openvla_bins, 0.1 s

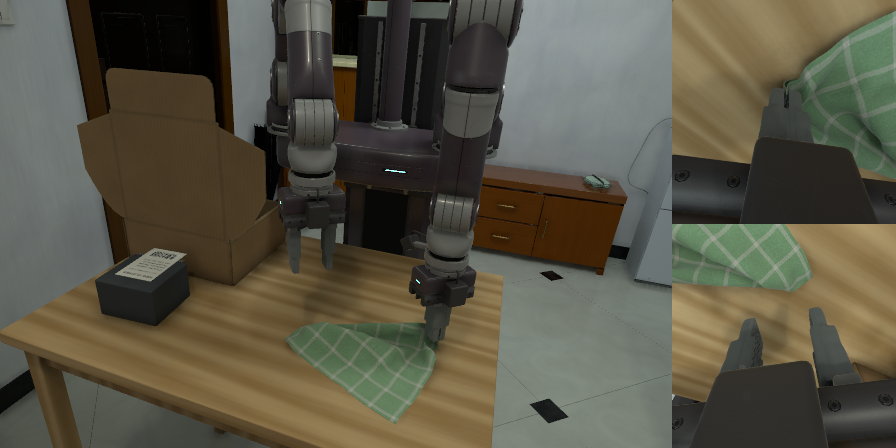R -41 60 731, -3 91 41, -95 9 -28, 43. L 170 184 775, -4 92 40, -94 11 -34, 2. Base. Camera 510, 4 -91 -41

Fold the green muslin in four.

136 133 125 127 118 123 118 130 127 132 128 126 127 10 128 128 128
